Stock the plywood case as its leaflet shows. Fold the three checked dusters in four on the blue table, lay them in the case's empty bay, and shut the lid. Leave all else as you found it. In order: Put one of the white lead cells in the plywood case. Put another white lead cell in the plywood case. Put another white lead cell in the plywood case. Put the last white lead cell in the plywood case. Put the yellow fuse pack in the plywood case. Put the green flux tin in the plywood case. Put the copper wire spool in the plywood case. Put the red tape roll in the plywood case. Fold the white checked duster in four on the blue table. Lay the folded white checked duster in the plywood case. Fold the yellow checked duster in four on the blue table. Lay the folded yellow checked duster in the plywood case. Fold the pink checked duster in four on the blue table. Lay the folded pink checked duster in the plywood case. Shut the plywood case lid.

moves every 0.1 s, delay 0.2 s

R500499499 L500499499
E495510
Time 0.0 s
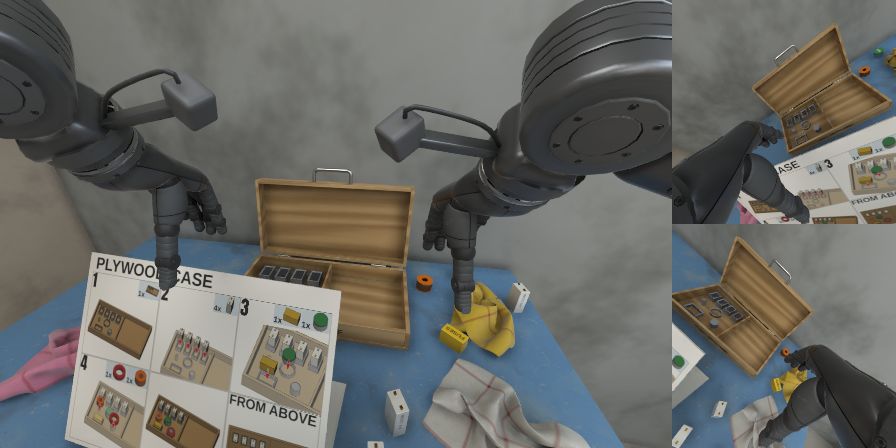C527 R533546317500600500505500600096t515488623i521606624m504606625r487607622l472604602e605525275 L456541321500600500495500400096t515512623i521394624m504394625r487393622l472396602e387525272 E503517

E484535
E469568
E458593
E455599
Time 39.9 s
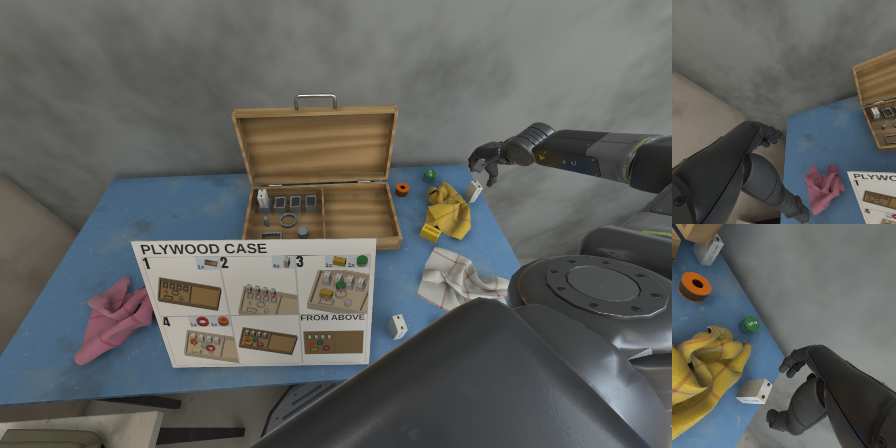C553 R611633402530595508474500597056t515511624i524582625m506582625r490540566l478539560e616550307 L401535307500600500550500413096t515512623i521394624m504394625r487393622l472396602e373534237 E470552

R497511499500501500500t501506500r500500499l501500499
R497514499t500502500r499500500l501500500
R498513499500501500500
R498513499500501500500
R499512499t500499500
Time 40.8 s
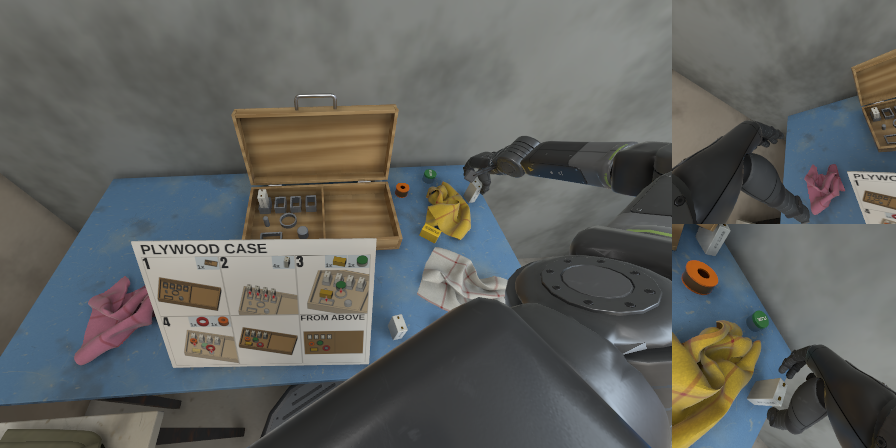C553 R610642402530595508476500597052t515513624i524581625m506580625r490540566l479539560e613553310 L401535307500600500550500413096t515512623i521394624m504394625r487393622l472396602e373534237 E470552

hold
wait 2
R500499499t500505500i500495500m500495500
hold
R500499498i500495500m500495500
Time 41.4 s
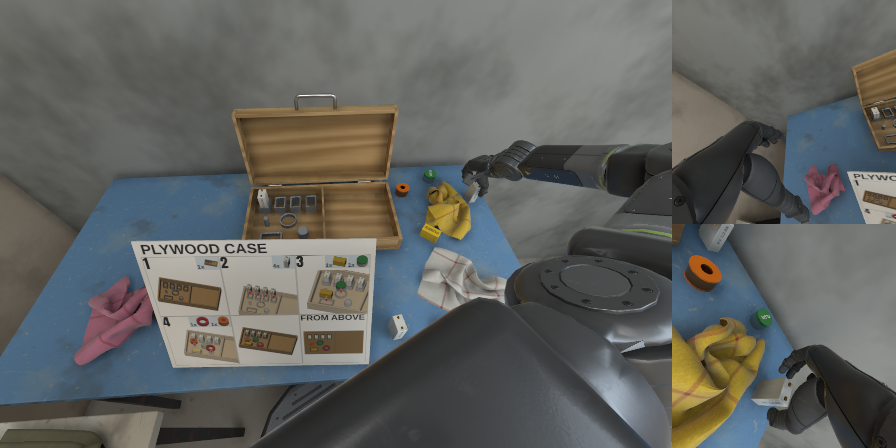C553 R610644402530595508476500597052t515513624i524581625m506580625r491540566l479539560e613554311 L401535307500600500550500413096t515512623i521394624m504394625r487393622l472396602e373534237 E470552

Rt500504500i500495500m500496500
R500498499i500495500m500496500
Rt500504500i500495500m500496500
Rt500504500i500495500m500496500
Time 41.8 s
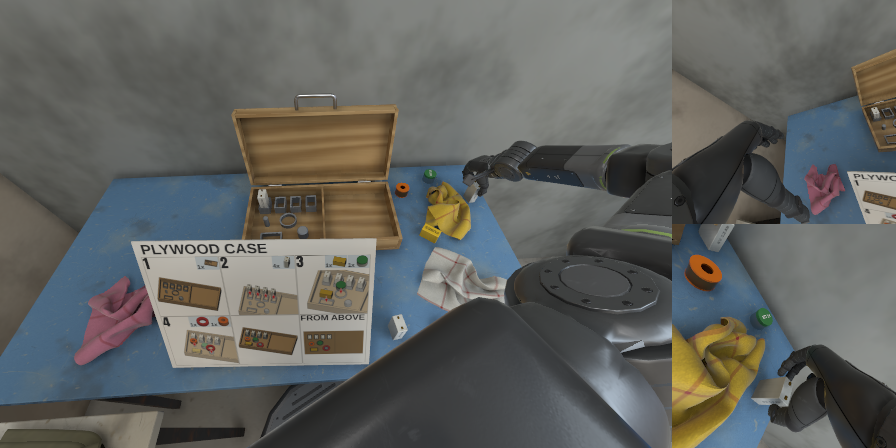C553 R610644401530595508476500597040t515519624i524574625m506574625r491540566l479539560e613553311 L401535307500600500550500413096t515512623i521394624m504394625r487393622l472396602e373534237 E470552

Rt500504500i500495500m500496500
Rt500499500i500499500m500496500
Rt500504499i500497499m500499499
Rt501513497i499494498m500496498r500500497l500500498
Rt502521495i499491497m500493497l500500497
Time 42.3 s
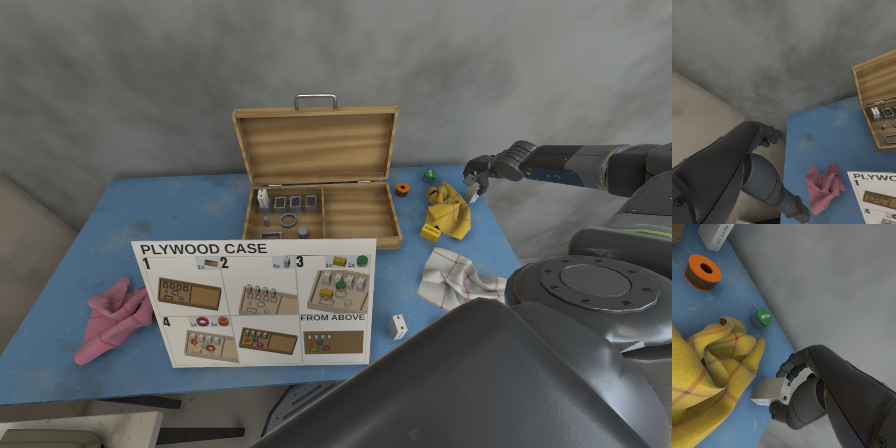C553 R610644401530595508476500597033t515521624i524569626m506569625r491540566l479539560e613553311 L401535307500600500550500413096t515512623i521394624m504394625r487393622l472396602e373534237 E470552

Rt502520495r500500497
Ri499490497m500492497r499500497l501501497
hold
R499495499r500500497l501501498
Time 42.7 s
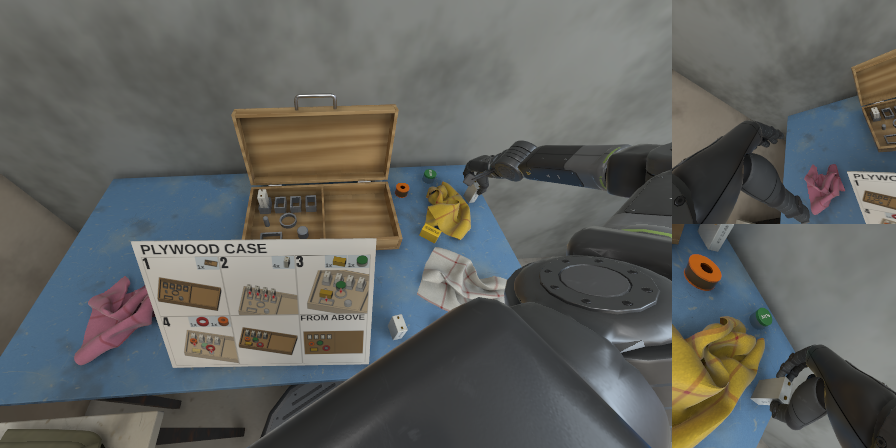C553 R610644401530595508476500597030t515523624i524568625m506569625r491540563l479539557e613554311 L401535307500600500550500413096t515512623i521394624m504394625r487393622l472396602e373534237 E470552

R499488499i498490498r500500497l500500498
R499481499
R499477498r500501497l500500498
R497473497
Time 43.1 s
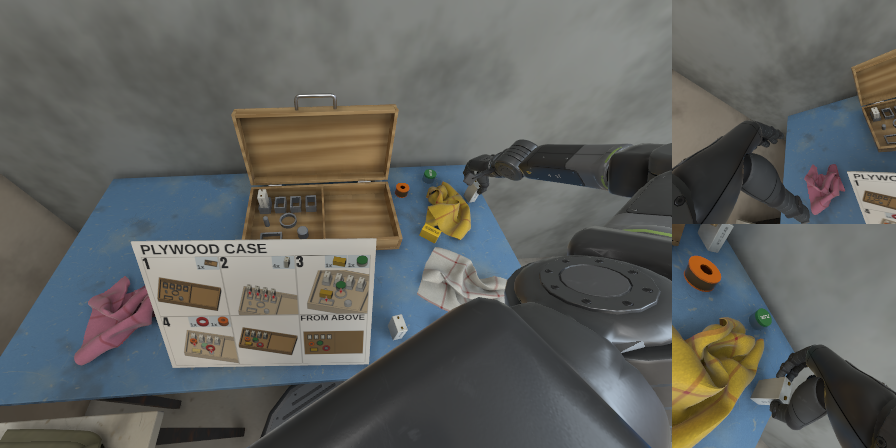C553 R610643401530595508475500597030t515523624i524568625m506569624r490540560l479540554e613553310 L401535307500600500550500413096t515512623i521394624m504394625r487393622l472396602e373534236 E470552

R495467497
R490463495r500501499l500501499
R485464493
R477469491500501500500
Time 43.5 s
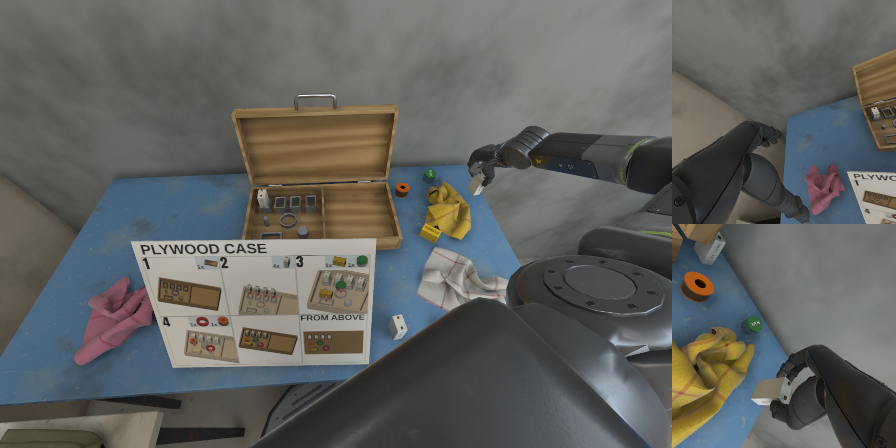C553 R609633401530595508476500597030t515523624i523568625m506569624r490541557l479540552e616549307 L401535307500600500550500413096t515512623i521394624m504394625r487393622l472396602e373534236 E470552

R467477490r499501499l500501499
R459486488500502500500
R453492488500502500500
R450495487500502500500
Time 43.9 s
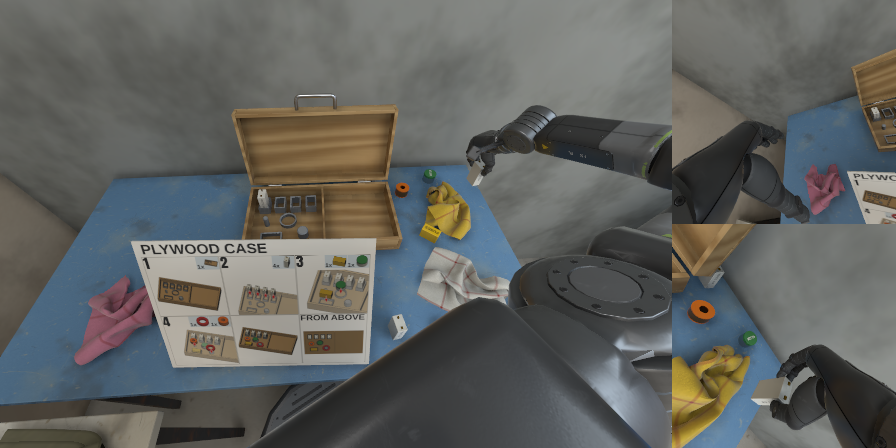C553 R601621398530595508476500597030t515523624i523568625m506569624r490542556l478541551e618546303 L401535307500600500550500413096t515512623i521394624m504394625r487393622l472396602e373534237 E470552

R449496487499502500500
R450497486499502500500
R451496487500502500500
R450497486500502500500
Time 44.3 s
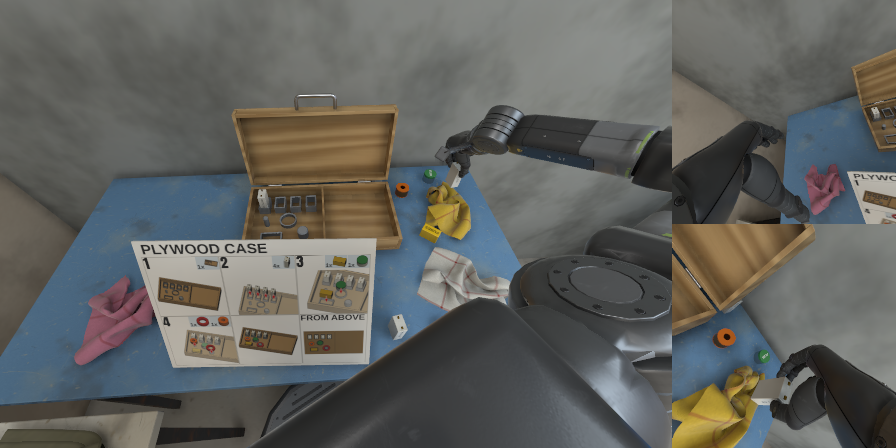C553 R582619393530595507479500598030t515523624i523568625m506569624r490542556l478542551e617548305 L401535308500600500550500413096t515512623i521394624m504394625r487393622l472396602e374534237 E470552

R450496486500502500500
R450496487500502500500
R450496487500502500500e478511526
R449497489500502500500
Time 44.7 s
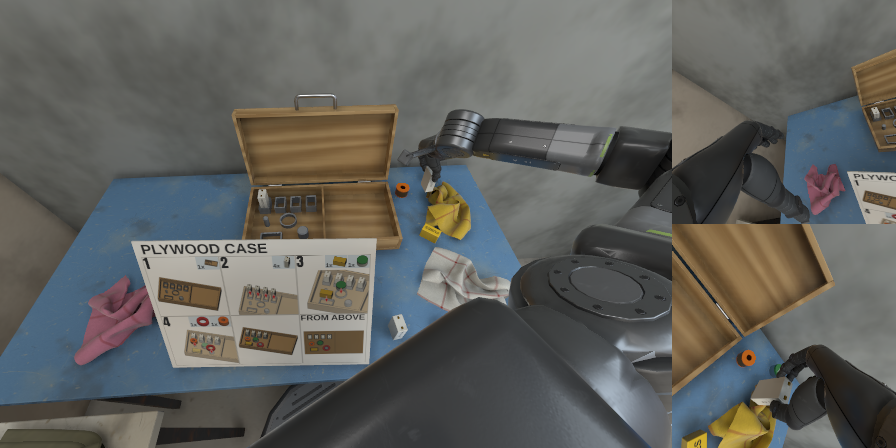C553 R563618388530595506482500598030t515523624i523568625m506569624r490542556l478542551e612552312 L401535308500600500550500413096t515512623i521394624m504394625r487393622l472396602e374534237 E470552

R450497491500502500500
R449499493499502500500
R449499497500502500500
R449500500500502500500
